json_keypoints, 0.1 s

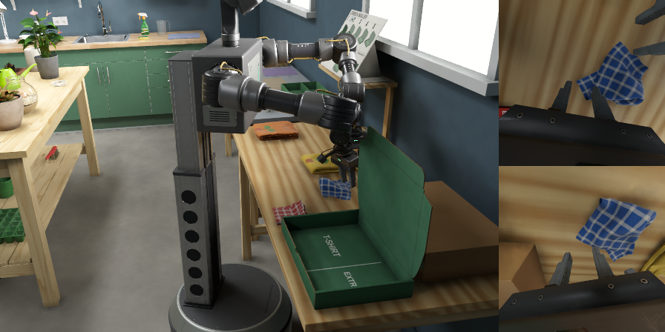R 491 -71 894, 18 15 -97, -64 77 0, 39. L 514 64 894, 12 -25 -96, -90 -43 0, 38. Base. Camera 459 -1657 1658, -19 89 -41, 98 20 -2
{"right": {"points": [468.8, -89.3, 1010.4, 509.6, -93.3, 893.8, 472.0, -48.3, 893.9]}, "left": {"points": [499.7, 93.7, 1009.0, 487.8, 51.3, 893.7, 539.8, 75.9, 893.7]}, "base": [0.0, 0.0, 0.000]}

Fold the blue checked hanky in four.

{"right": {"points": [469.0, -89.3, 1004.4, 509.8, -93.3, 887.9, 472.1, -48.3, 887.9]}, "left": {"points": [500.0, 92.5, 1003.1, 488.1, 50.2, 887.8, 540.0, 75.0, 887.7]}, "base": [-0.2, 0.0, 0.000]}
